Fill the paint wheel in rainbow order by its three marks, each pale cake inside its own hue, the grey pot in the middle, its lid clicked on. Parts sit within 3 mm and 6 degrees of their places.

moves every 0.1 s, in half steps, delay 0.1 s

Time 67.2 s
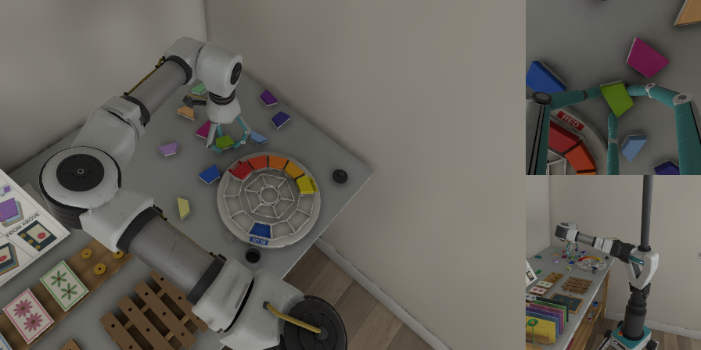C562 R490700380500600501555499583041t500475700i525515700m476513700e447614301

hold
hold
R503482499
R505464498497496501500
R518440487497486501500
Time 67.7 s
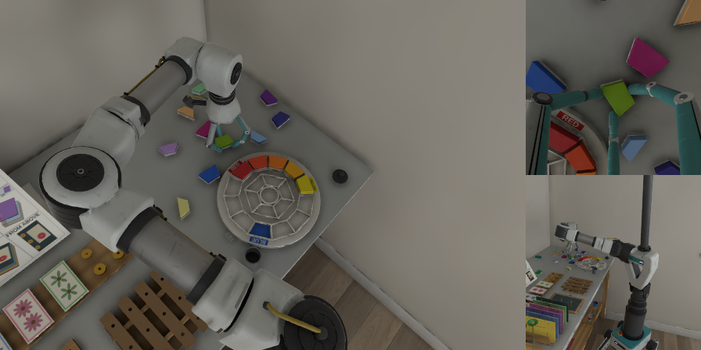C562 R490699380500600501555499583039t500477699i527515700m480513699e447613301

R538428473497476501500
R568432448500464500500e505462491
R595448427500456500500
R616470411500450500500
R626484405500448500500
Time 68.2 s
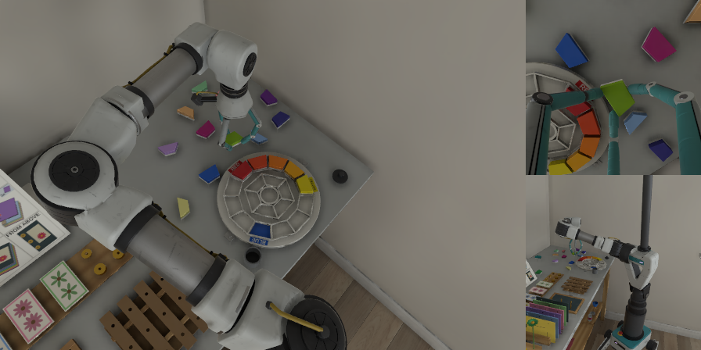C562 R501687371500600500536500593039t500477699i528515700m480513699e449605300

R630494403498448499500e523470517
R630498403498448499500
R628498402498448499500
R623498406498450499500
R612500414498454499500
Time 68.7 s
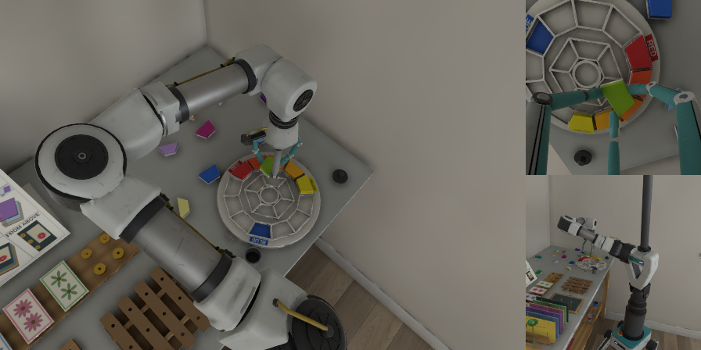C562 R525686353499600500503500600039t500477699i528515700m480513699e453599303

R599502425498458499500
R582510438498464499500
R564518451499472497500
R543524469501480498500
R523524483
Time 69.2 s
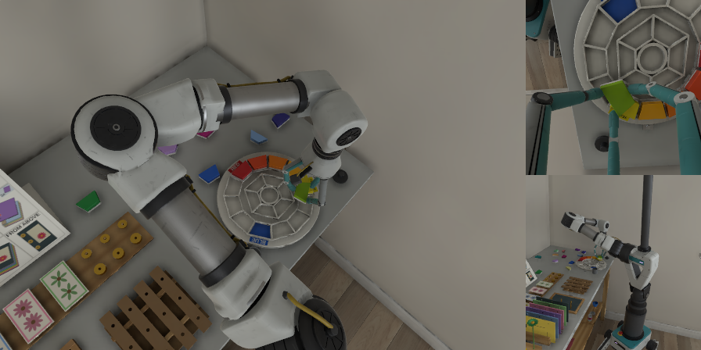C562 R546688337500600500473500596039t500477699i528515700m480513699e463596314

R511516492500494500500
hold
hold
hold
R504506497500502500500
R505516496500504500500
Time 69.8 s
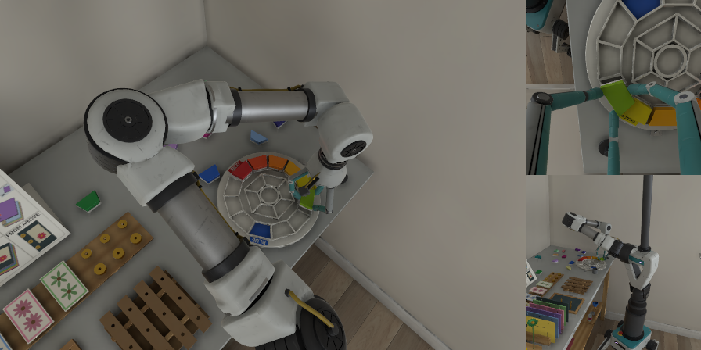C562 R548691336500600500469500595039t500477699i528515700m480513699e464597315

R505522496
R504520497
R504516497
R504514497
R503512499
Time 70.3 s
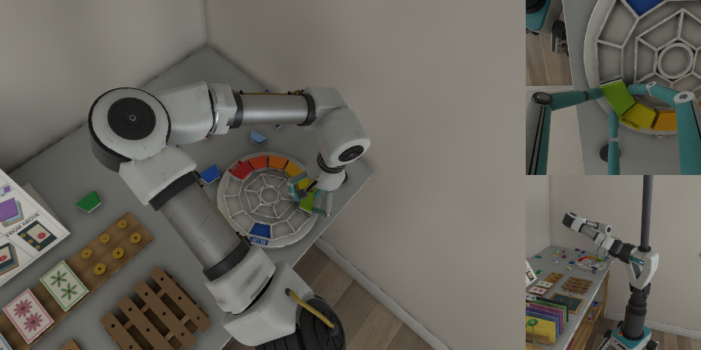C562 R548695336500600500470500596039t500477699i528515700m480513699e465598316

R503510499
R503506499
hold
Rt500498501m498500501
Rt500496501m497499501
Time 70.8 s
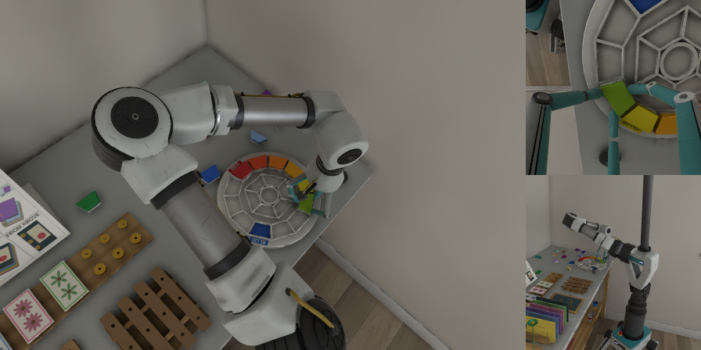C562 R548697336500600500470500596039t500477699i528515700m480513699e465598317

Rt500495501
Rt500496501m500501500
Rt500499500i496498499m500501500
Rt500501500i500501500
R504500497i501501500m499501500
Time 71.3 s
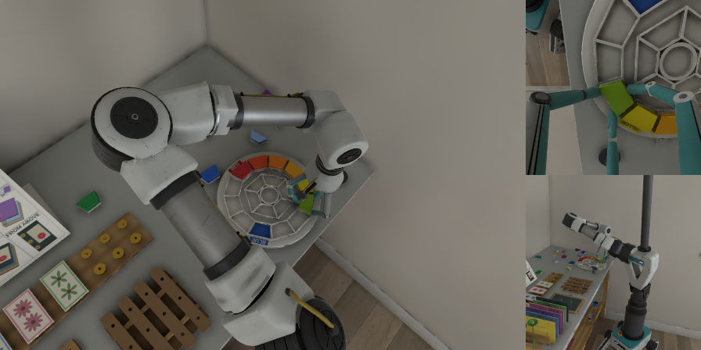C562 R548697336500600500470500596041t500474700i527514700m478511699e465598317

R504498497t500499500i502501500m498501500
R501486498t500497500i502501500m497502500
R501468498500498500500t500496500i502501500m497502500
R483448497500486500500t500491500i505504500m492505500
R454440497500466500500t500493500i503503500m494504500
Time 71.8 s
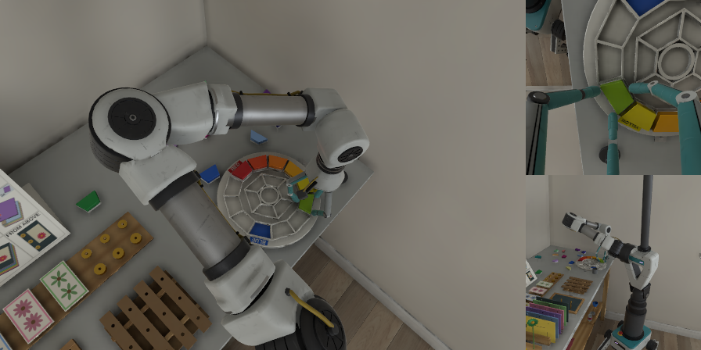C562 R548694336500600500470500595048t500471700i530516700m475514699e465598316

R415448496500446500500i500501499
R381466496502432501500i498499499
R359484495502424501500
R347494495503420502500i499500500
R344498496504418500500
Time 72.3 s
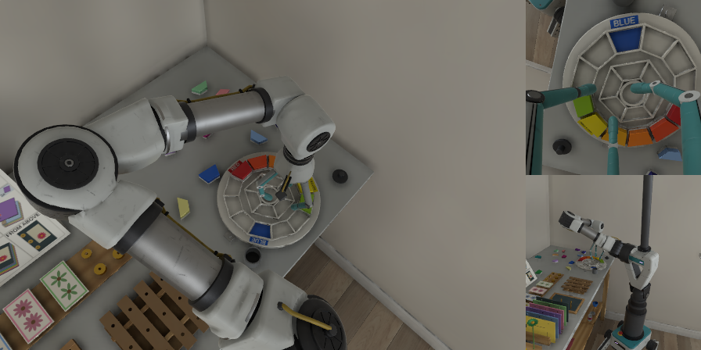C562 R523686335500600501429500570057t500465700i531517699m470517699e450591289

R344498496503418502500
R346498497503418502500
R346498497503420504500
R346498497503420504500e490492398
R346498497503420504500
